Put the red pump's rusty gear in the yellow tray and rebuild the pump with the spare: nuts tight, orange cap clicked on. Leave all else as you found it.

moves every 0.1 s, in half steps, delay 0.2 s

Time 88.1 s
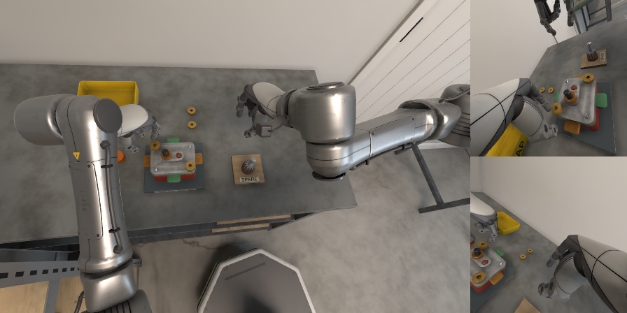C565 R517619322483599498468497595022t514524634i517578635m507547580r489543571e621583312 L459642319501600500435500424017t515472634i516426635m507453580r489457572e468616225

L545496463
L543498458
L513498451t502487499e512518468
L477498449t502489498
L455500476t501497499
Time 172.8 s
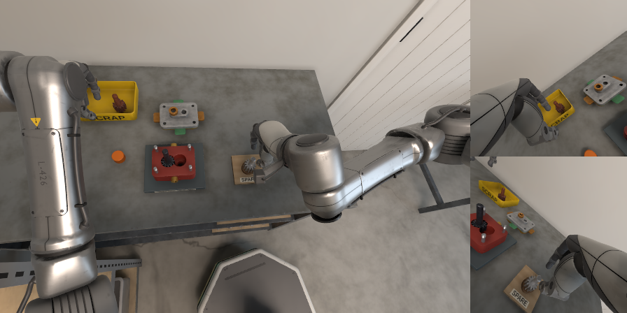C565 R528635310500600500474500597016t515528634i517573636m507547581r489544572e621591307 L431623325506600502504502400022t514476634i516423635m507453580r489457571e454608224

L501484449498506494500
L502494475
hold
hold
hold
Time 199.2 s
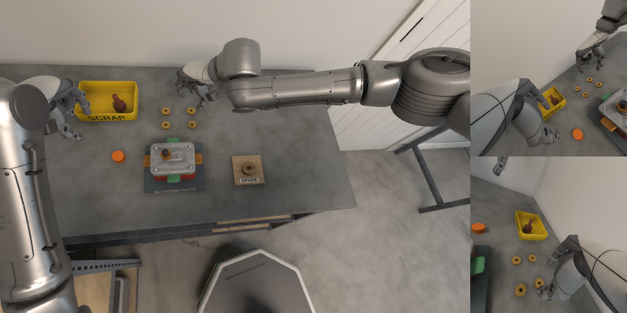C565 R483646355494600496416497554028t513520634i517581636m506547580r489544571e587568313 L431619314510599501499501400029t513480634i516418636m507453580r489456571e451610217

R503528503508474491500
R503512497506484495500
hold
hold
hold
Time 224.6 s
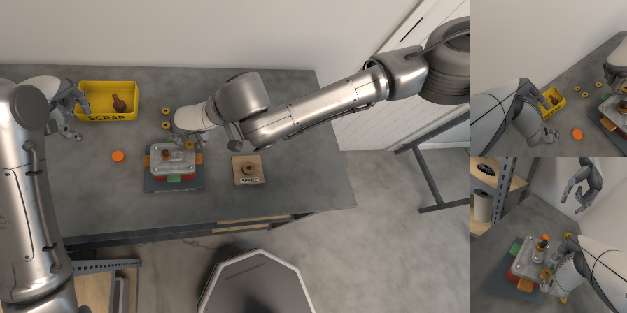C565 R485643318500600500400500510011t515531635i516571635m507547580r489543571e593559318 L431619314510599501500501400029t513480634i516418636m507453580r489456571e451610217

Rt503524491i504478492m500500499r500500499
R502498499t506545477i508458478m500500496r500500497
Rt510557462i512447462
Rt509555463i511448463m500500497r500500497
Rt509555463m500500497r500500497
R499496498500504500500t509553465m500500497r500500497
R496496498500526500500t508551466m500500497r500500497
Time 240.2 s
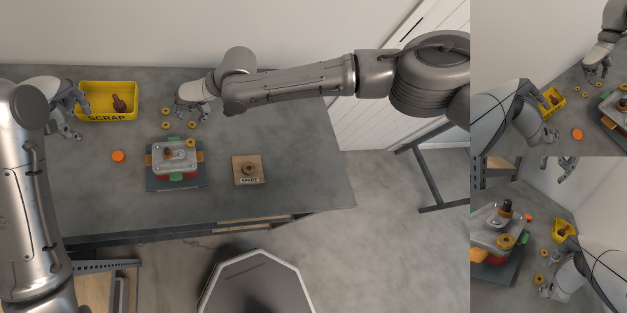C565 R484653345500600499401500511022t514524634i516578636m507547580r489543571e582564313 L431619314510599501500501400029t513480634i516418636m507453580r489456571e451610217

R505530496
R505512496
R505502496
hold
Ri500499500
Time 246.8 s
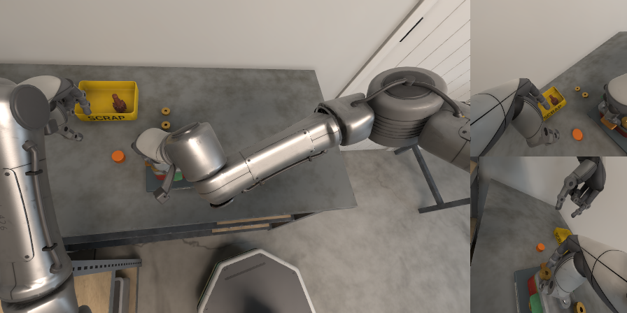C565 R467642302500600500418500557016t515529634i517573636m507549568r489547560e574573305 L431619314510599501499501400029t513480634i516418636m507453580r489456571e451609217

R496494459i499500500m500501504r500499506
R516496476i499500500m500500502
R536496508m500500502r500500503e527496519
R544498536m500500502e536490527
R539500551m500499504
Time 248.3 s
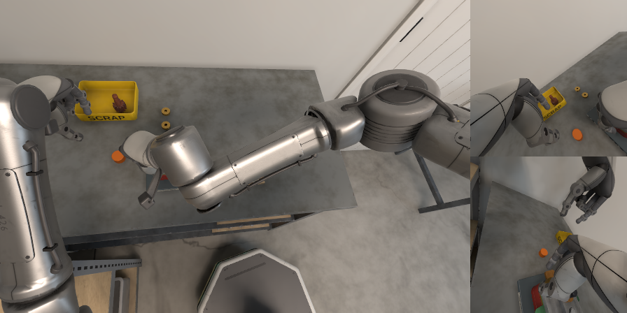C565 R463641297500600500418500557016t515528634i516573635m507547580r489543571e572574304 L431619314510599501500501400029t513480634i516418636m507453580r489456571e451610217

R538498541
R534500555
R505502554t500499500i499488499e497486505
R465498541i500490499e460482487
R450496509i500498500
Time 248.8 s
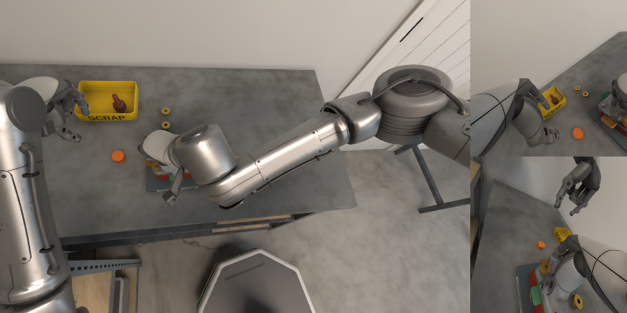C565 R472641303500600500417500556017t515528634i516577636m507547580r489543571e579573308 L431619314510599501500501400029t513480634i516418636m507453580r489456571e451610217

R458498473i500501500
R468498457
R475496447
R506498449t502513499
R544498456t502511499
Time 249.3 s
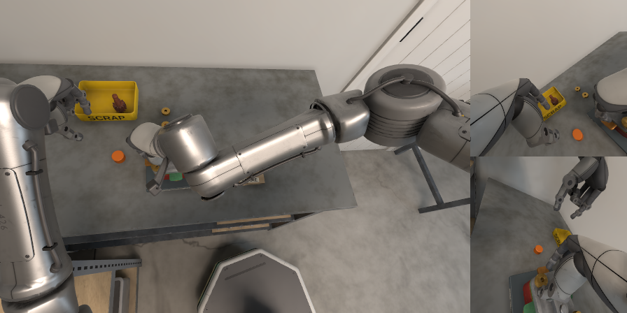C565 R462641302501600500417501556026t513518635i516573635m507547580r489543571e569572302 L432619315510599501499501400029t513480634i516418636m507453580r489456571e451610217

R556498488t501503500e541504523
R547498523t500499500e534492524
R537500542
R533502556t500498500
R503502556i499487498
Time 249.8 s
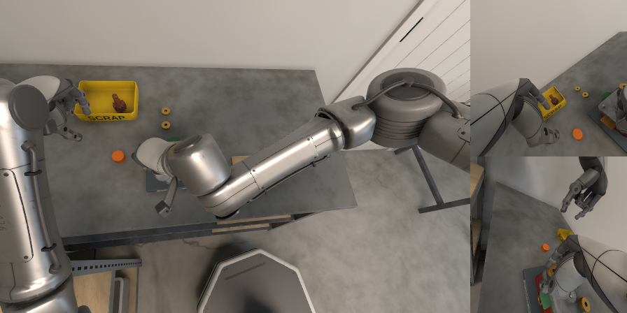C565 R469641297499600500417500555019t515529634i519581637m507547580r489543571e577573307 L431619314510599501500501400029t513480634i516418636m507453580r489456571e451610217

R466498543i500489498
R451496508i500498500
R458496473
R466496455i500502501e463500476
R474496449
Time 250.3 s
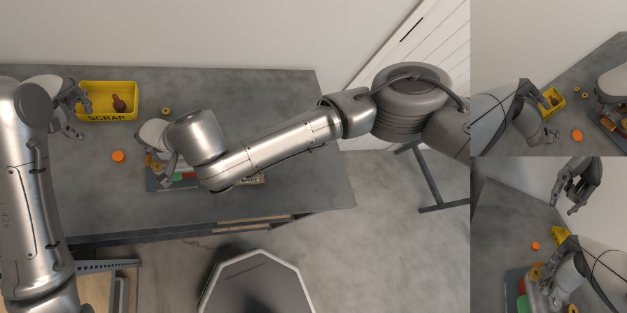C565 R465642306501600500417501556018t514525634i517572635m507547580r489543571e572572304 L432619315510599501499501400029t513480634i516418636m507453580r489456571e451610217

R508496451t502513499
R545498458t502511499
R556500488t501503500
R547500523t500499500
R537498542e531488523
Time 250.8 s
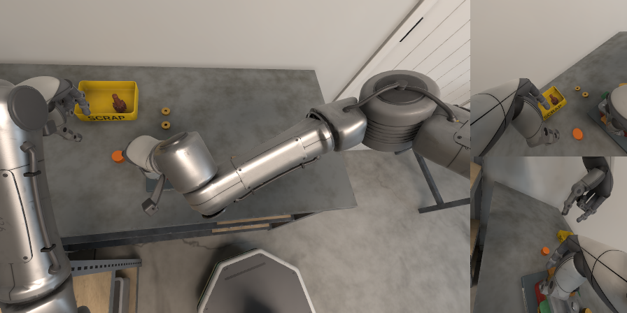C565 R466642295500600500417500556014t515530634i517573636m507547580r489543571e574574305 L431619314510599501500501400029t513480634i516418636m507453580r489456571e451610217

R534500555t500498500
R505502557i498488498
R466498543i499490498
R451496508i499498499
R458498473i500501500
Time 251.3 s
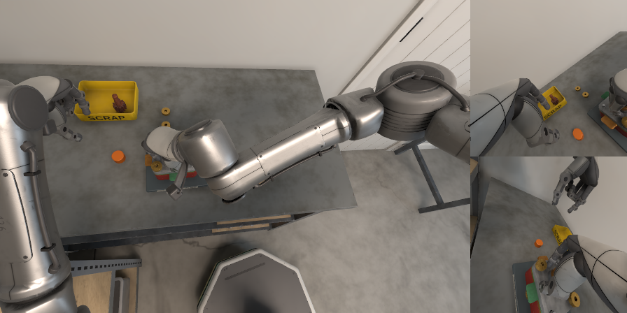C565 R470642306500600500417500556016t515528634i517574635m507547580r489543571e576572307 L432619315510599501499501400029t513480634i516418636m507453580r489456571e451610217

R466498455
R474496449e468500478
R508496448t502513499
R545498458t502511498
R556500488t501503499
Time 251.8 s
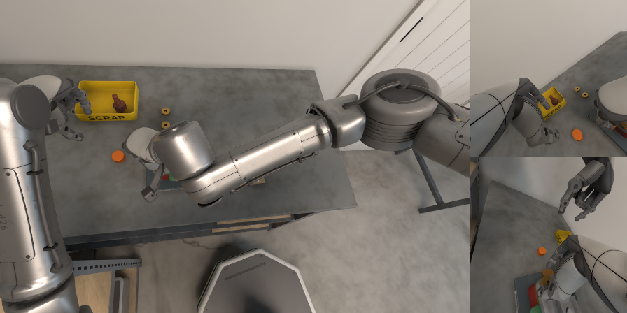C565 R461642299500600500417500556020t514524635i517573635m507547580r489543571e569572302 L431619314510599501499501400029t513480634i516418636m507453580r489456571e451610217

R547498523t500499500
R537498542
R533500551
R507502529i499488499
R472500498i500489498e460494482
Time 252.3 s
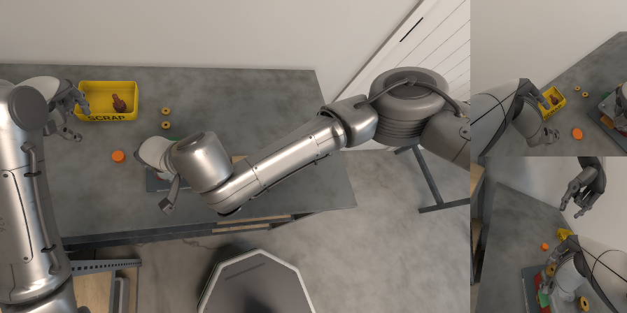C565 R470642300500600500417500556021t515528634i517584636m507547580r489543571e579573308 L431619314510599501500501400029t513480634i516418636m507453580r489456571e451610217

R465498488i500496499
Ri499497499
R498498494i499499500
R504498499i500501500
Ri500502501
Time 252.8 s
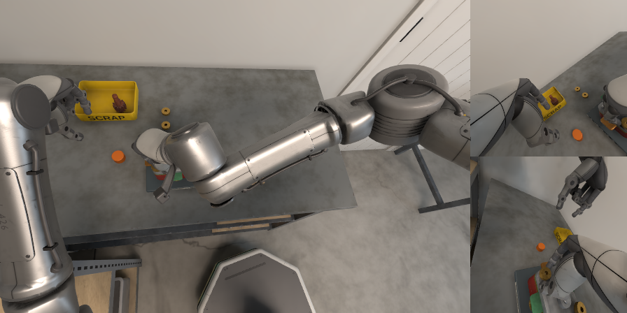C565 R467642301500600500417500556015t515528634i516572635m507547580r489543571e574572305 L431619314510599501499501400029t513480634i516418636m507453580r489456571e451610217

hold
R500498494
R496496474
R497496460
R516496478
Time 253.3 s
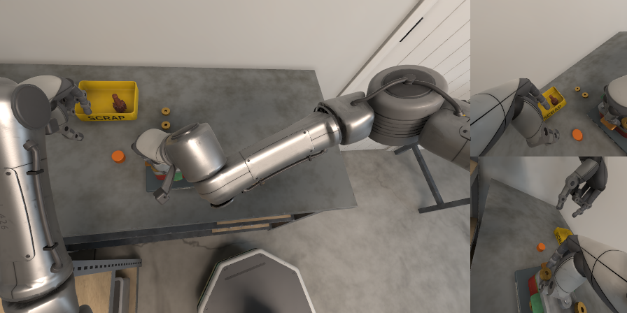C565 R467642301500600500418500557016t515528634i516574636m507547580r489543571e573573305 L431619315510599501499501400029t513480634i516418636m507453580r489456571e451610217

R538498510
R544498536
R539500548i499494499e530488522
R509500547i499486498e501486507
R472498535i501490498e467488489
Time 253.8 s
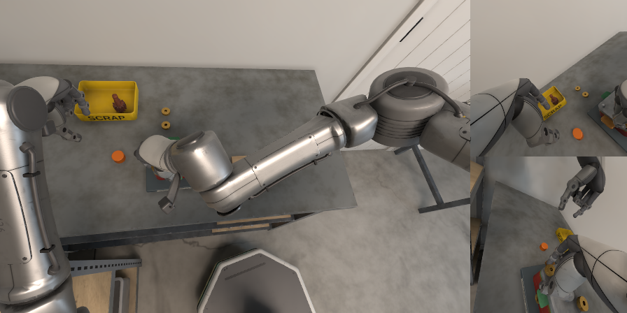C565 R471642301500600500417500556021t515528634i516584637m507547580r489543571e579573308 L431619314510599501500501400029t513480634i516418636m507453580r489456571e451610217

R450498509i500498499e449494475
R449498481i500501500e448498471
R459498462
R471496451i500502501
R502496453t502513499
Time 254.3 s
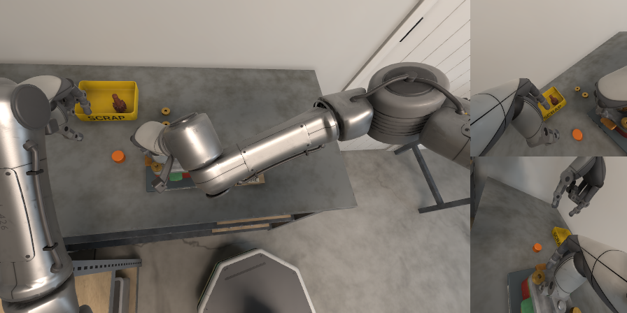C565 R464642305501600500418501557025t513518635i516572635m507547580r489543571e570571303 L431619314510599501499501400029t513480634i516418636m507453580r489456571e451609217

R534498465t502512498
R555500490t501503500
R556498515t500499500e542498527
R547498533e539490527
R535500546i499493498
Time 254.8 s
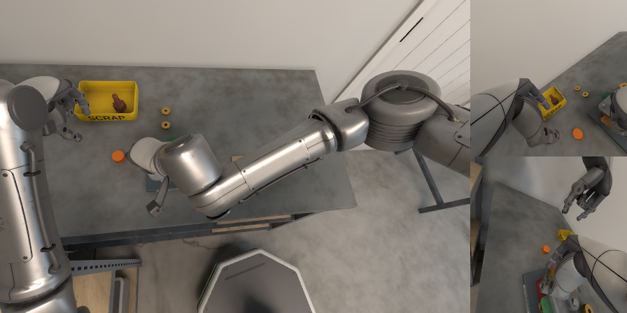C565 R468642297500600500417500556016t515530634i517576636m507547580r489543571e575574306 L431619314510599501500501400029t513480634i516418636m507453580r489456571e451610217

R506500543i499485498
R471496533i500489498
R453498509i500498500
R449498484i500502500
R459498465i500503501
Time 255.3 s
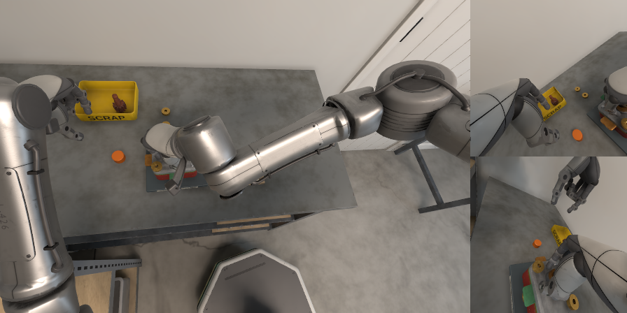C565 R469642307500600500417500556015t515528634i516571635m507547580r489543571e574572306 L432619315510599501499501400029t513480634i516418636m507453580r489456571e451610217

R471496451e465504475
R500498452t503514499e491504492
R534498463t502513499
R555498490t501504500
R556498515t500499500
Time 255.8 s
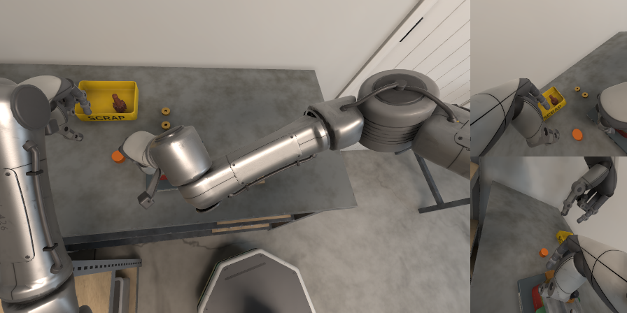C565 R463642297500600500417500556017t515528634i516574636m507547580r489543571e571573303 L431619314510599501499501400029t513480634i516418636m507453580r489456571e451610217

R547498533
R538500547
R507500544t500499500i499486498
R471498533i500490498e467486489
R451500508i500498499e448488477
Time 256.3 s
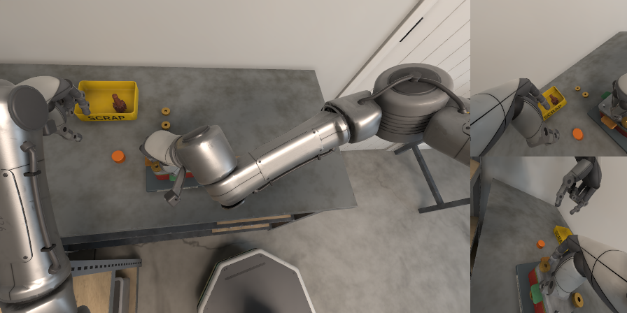C565 R473642303500600500417500556017t515528634i516577636m507547580r489543571e579573308 L431619315510599501500501400029t513480634i516418636m507453580r489456571e451610217

R449498484i500501500
R459498465
R472496453
R500496452t502514499
R532496464t502513498
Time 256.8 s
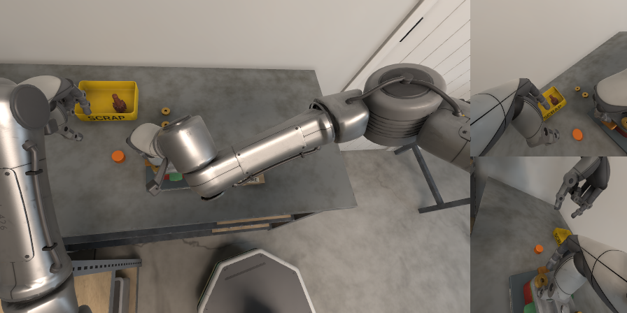C565 R462642302501600499417501556027t513517635i516573635m507547580r489543571e569572302 L432619315510599501499501400029t513480634i516418636m507453580r489456571e451610217

R555498490t501504499e539504524
R557500514t500499500e543496529
R547498533
R536500548
R507500544i500486499
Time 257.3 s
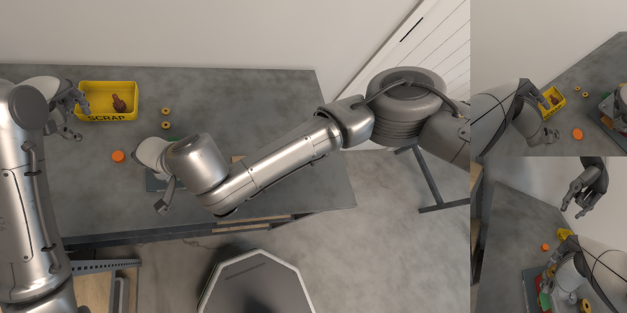C565 R469642298499600500417499556020t515529634i517584636m507547580r489543571e577573307 L431619314510599501500501400029t513480634i516418636m507453580r489456571e451610217

R474498534500498500500t500499500i501490499
R451498508500486500500i500498500
R448498479500474500500i500501500m499500501
R459498456500466500500
R478496445500462503500e480482496
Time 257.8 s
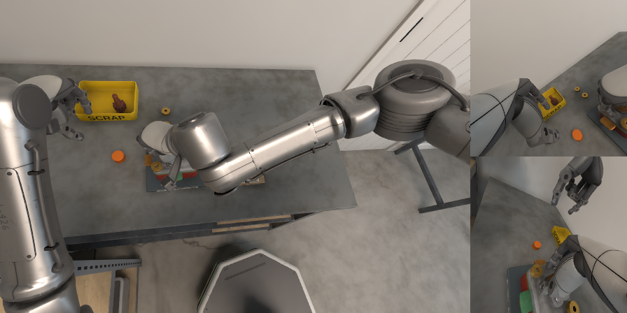C565 R466642305500600500414501551017t515527634i517572635m507547580r489543571e573570306 L431619315510599501499501400029t513480634i516418636m507453580r489456571e451610217

R515496453500462503500t502513499
R547496472500464500500t502512499
R559498507500464500500t500504500
R549500535498462501500t500499500
R528500553497462500500
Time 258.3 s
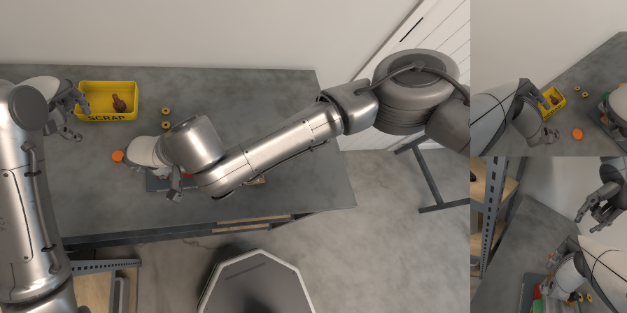C565 R467642296501600501402500521014t515530634i517573635m506547580r489543571e577565310 L431619314510599501500501400029t513480634i516418636m507453580r489456571e451610217

R510500557499464498500e471420509
R491500523500466500500i499488498e445424492
R476498478500468500500i500489498e434444476
R482496476502478499500i500496499e448464477
R494496484i500500501e473484487
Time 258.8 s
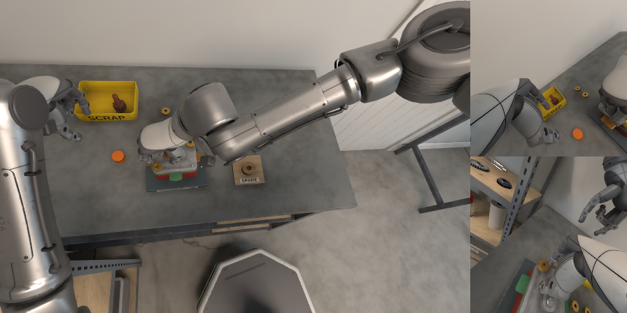C565 R469643304500600500401500489017t515527634i516575635m506547580r489543571e570550311 L431619314510599501500501400029t513480634i516418636m507453580r489456571e451610217

Ri500502501e493496495
hold
hold
hold
hold
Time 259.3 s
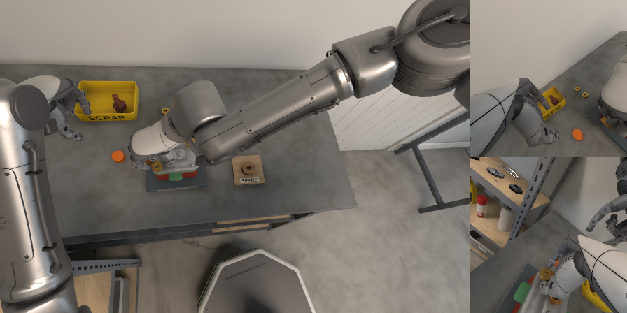C565 R467642302500600500402500482016t515528634i517574636m506547580r489543571e568548310 L431619315510599501499501400029t513480634i516418636m507453580r489456571e451609217

hold
R505498496
hold
R506498495
R505498496
hold
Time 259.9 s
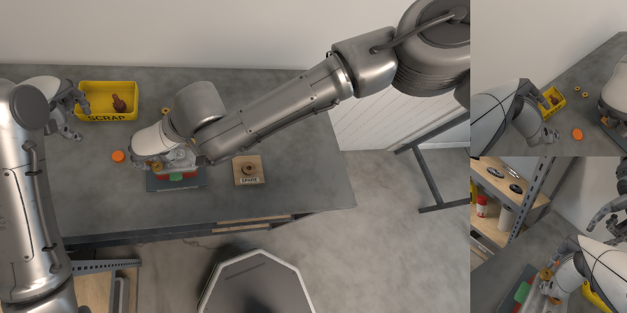C565 R467643302500600500402500482016t515528634i517574636m506547580r489543571e568548310 L431619314510599501500501400029t513480634i516418636m507453580r489456571e451609217

hold
Rt500501500i500498500
Rt501504500i500494500
hold
Rt501504501i500494500
Rt500500501i500499499
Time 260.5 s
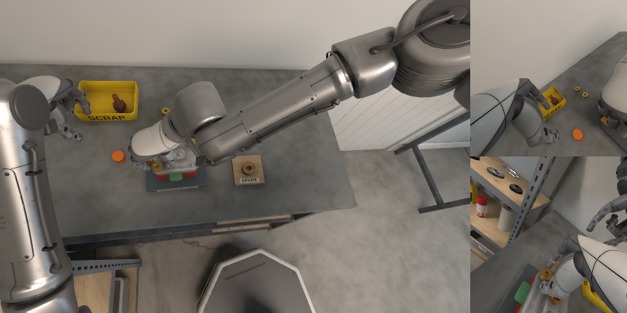C565 R467643301500600500402500482013t515530634i517571636m506547580r489543571e568548310 L431619314510599501500501400029t513480634i516418636m507453580r489456571e451609217

Rt502521493i504476491m501500499r500500499
Rt506543478i509457476m501500496r500500497
Rt509555463i512446460
Rt509554464m500500496r500500497
Rt509553465i513446461m500500497r500500497
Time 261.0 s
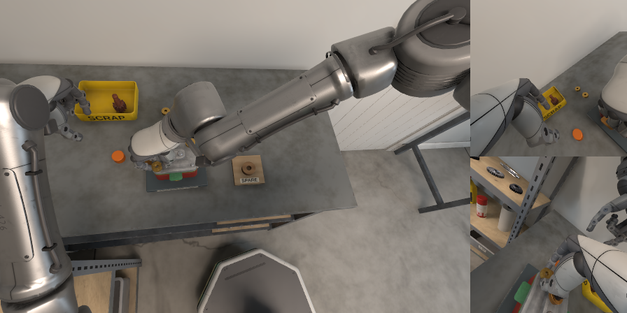C565 R467643301501600500402501482007t516534634i517568635m507547577r489544569e568548310 L431619314510599501500501400029t513480634i516418636m507453580r489456571e451609217

R500494494501504502500t508550467i513443461m500500497r500500497
R498496494500522500500t507548468m500500497r500500497
R498496494500544500500t507548468i514441460m500500497r500501497
R498494494500560500500t507548468m500500497r500501497
R497494497501568502500t507548468m500500497r500501497
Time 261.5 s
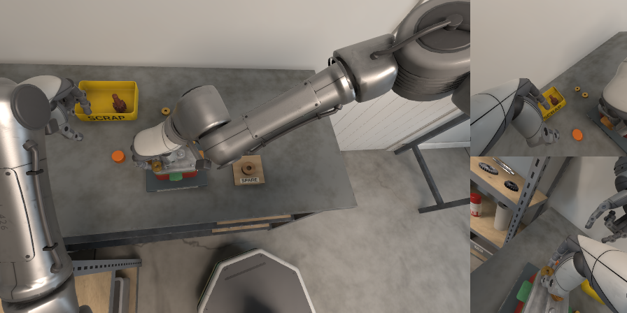C565 R468643301501600500400501497006t517538632i516572634m507547572r489544564e572554311 L431619314510599501499501400029t513480634i516418636m507453580r489456571e451609217

R497494497501570502500t507548468m500500497
R497494497501570502500t507548468i514442461m500501498r500501498e492552475
R496494498501550502500t507548468m500501498
R497494500501524502500t507548468r500502499
Rt507548468
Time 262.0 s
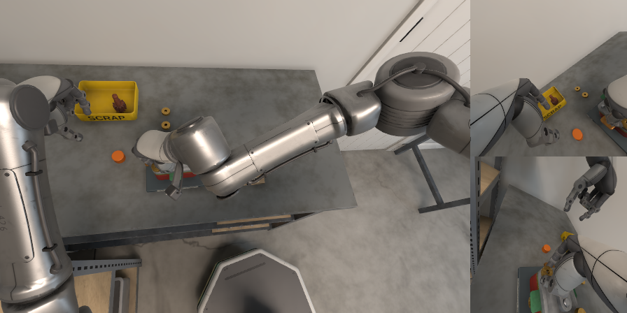C565 R467643301501600500413501550006t517537632i516572634m507548568r489545561e574570307 L431619314510599501500501400029t513480634i516418636m507453580r489456571e451610217

Rt507548468
Rt507548468
R497494500501520502500t506548468
R497494500500548500500t506548468
R498494501500548500500t506548468
R498494501t506547469
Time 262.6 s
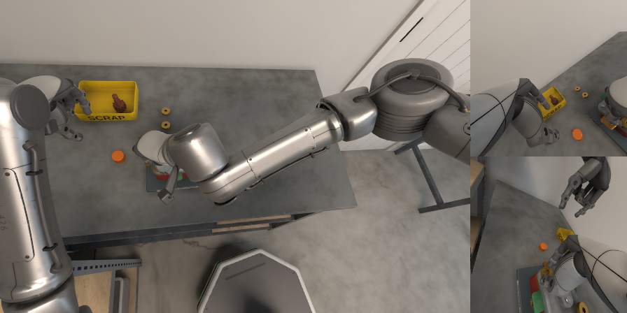C565 R467643301500600500420500560006t517538632i516572634m507548567r489547560e572573304 L431619314510599501500501400029t513480634i516418636m507453580r489456571e451610217

R498494501503506500500t505546469
Rt505547469
R500494503500502500500t505547469i513443461
R500494503500522500500t505547469e481500487
R500494503500548500500t505547469i513442461e461502473
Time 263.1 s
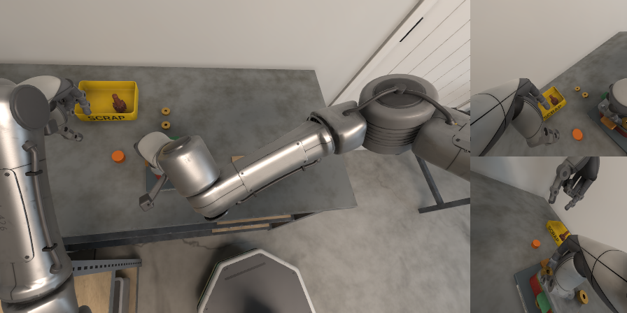C565 R467643301500600500431500572005t517539632i516571634m507548567r489547560e571575302 L431619314510599501500501400029t513480634i516418636m507453580r489456571e451610217

R498494501502548499500t505547469
R500494503t505547469e476496484
Rt505547469e489492496
R501494504501502502500t505547469
Rt505547469
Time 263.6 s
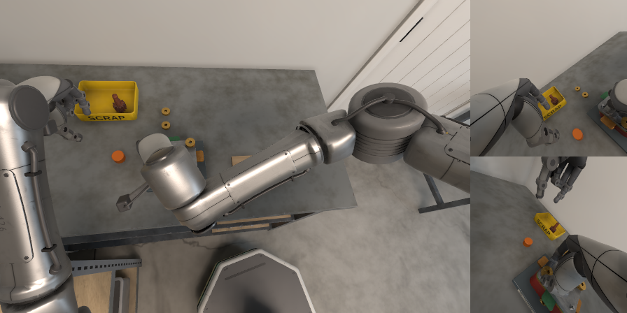C565 R467643300501600500452501588006t517538632i516572634m507548567r489547560e566575298 L431619314510599501500501400029t513480634i516418636m507453580r489456571e451609217

Rt505547469
Rt504545473i512444466
Rt501522491i505471490
Rt500499500i500500501
Ri499501500
Ri498503500
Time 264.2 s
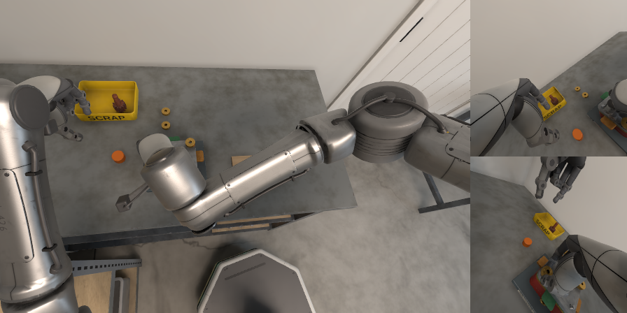C565 R467643301500600500453500588007t516536633i519571634m507548567r489547560e566575298 L431619314510599501499501400029t513480634i516418636m507453580r489456571e451610217

Rt501503499i499503500
Rt501502499i500503500
Rt500501499i499503500
Rt500501498
Ri500499499
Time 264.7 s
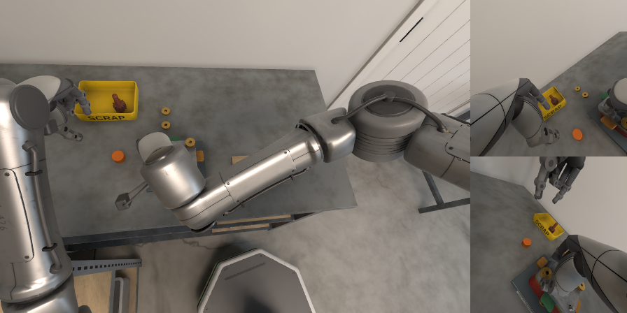C565 R467643301500600500453500588013t516533633i516576634m507548567r489547560e565575298 L431619314510599501500501400029t513480634i516418636m507453580r489456571e451610217

hold
Ri500497500
R502498499500498500500t501503499e494486502
R502498499500474500500t501505498i500497500e509474519
R503498500500442500500t501505498i500497500
R504498502500418500500t501506498
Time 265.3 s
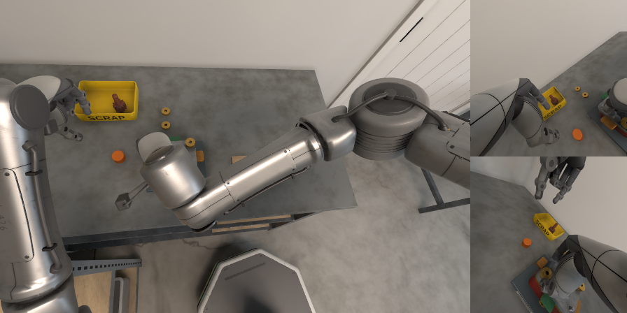C565 R467643301500600500447500585011t516533631i516573634m507548567r489547560e566572300 L431619314510599501499501400029t513480634i516418636m507453580r489456571e451609217

R504496502498412501500t501506498e538458544
R504496502498410501500t501506498i501498499
R504498502497410500500t501506498
R503498500497422500500t501506498i501497499e489424518
R501496502498438501500t501507498
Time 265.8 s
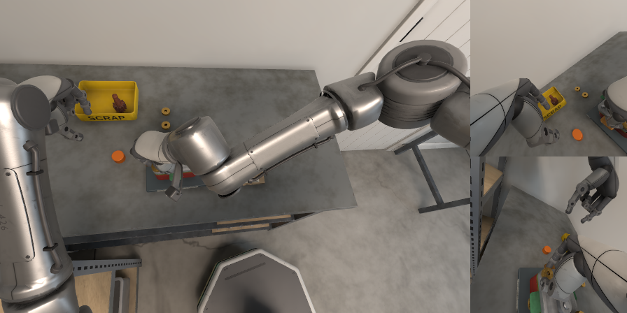C565 R467643301501600501403501526009t516535630i516573634m507548567r489547560e573561310 L431619314510599501500501400029t513480634i516418636m507453580r489456571e451609217

R501496502498448501500t499498502i500501501m499499513r500497511
R501494502498454501500t499502502i501495500m499499510r500497509
R501494502498472501500t500508500i502489498m500500504r500499504
Rt500506499i501492498m500500497r500500497
Rt500506499i500495499
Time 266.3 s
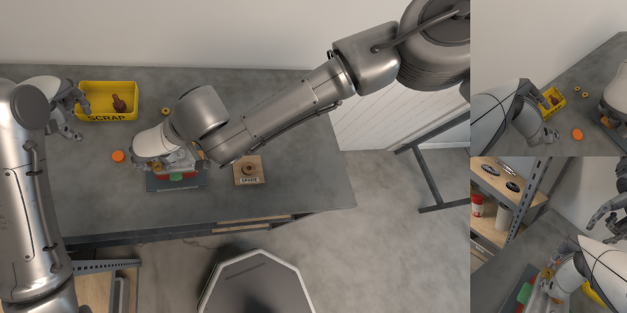C565 R467643301500600500402500482010t516532633i518570634m507547577r489544568e564542308 L431619314510599501499501400029t513480634i516418636m507453580r489456571e451610217

Rt500504499i499499500m500500497r500500497
Rt500503500i499500500m500500497r500501497
Rt500501500i500501500m500501498r500501498
Ri500501500m500501500r500500501
Rt499500500m500500502
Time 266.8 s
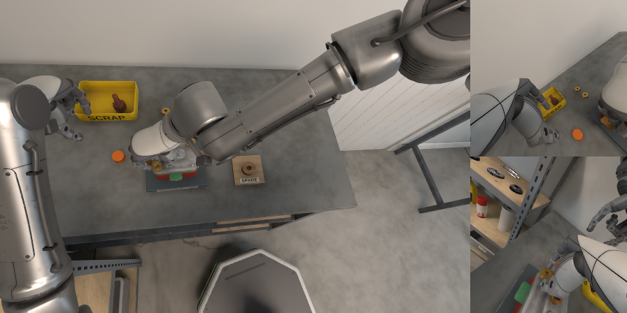C565 R467642301500600500402500482011t516532633i517571635m507547571r489545563e563541308 L431619314510599501499501400029t513480634i516418636m507453580r489456571e451610217

Rm500500503r500499503
Rt500499500m500500503r500500503
Rt499498501i499502501m500500507r500499506
Ri500498501
Ri500494501
Ri500495500
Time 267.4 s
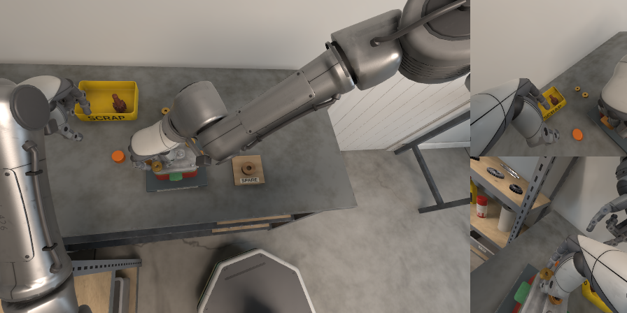C565 R467642301500600500402500482014t515530634i516573635m507547577r489544569e563541308 L431619314510599501500501400029t513480634i516418636m507453580r489456571e451610217

Ri500497500
Rt502517496i502485495m500500499r500500499
Rt504537485i506465484m500500497r500500497
Rt508553469i511450466
Rt509556463i513447460m500500497r500500497
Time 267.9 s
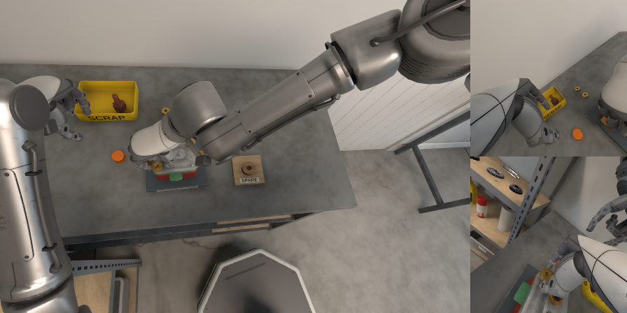C565 R466643301500600500402500482010t515532634i517569636m507547579r489543570e563541308 L431619314510599501500501400029t513480634i516418636m507453580r489456571e451610217

Rt509555464i512446460m500500497r500500497
R503496495500502500500t509553465m500500497r500500497
R501496492500518500500t507550467i513443460m500500497r500500497e529548512
R498496491500536500500t507549468i513441460m500500497r500501497
R498496494501550502500t507549468m500500497r500501497
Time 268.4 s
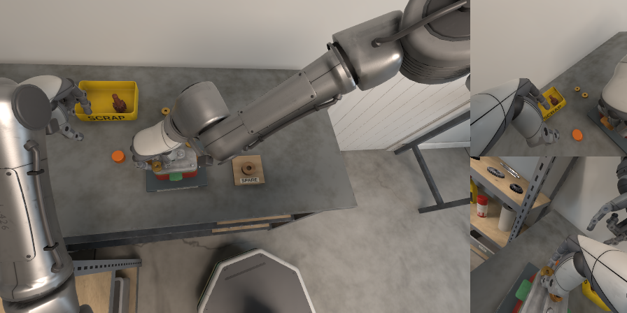C565 R468643302501600500401501483006t517538632i517572634m507547574r489543565e566544309 L432619315510599501499501400029t513480634i516418636m507453580r489456571e451610217

R498496494501560502500t507549468m500500497r500501497
R497494497500566503500t507549468m500500497r500501498
R497494497500568503500t507549468m500501497
R497494497501562502500t507549468r500502499
R496494498501538502500t507549468
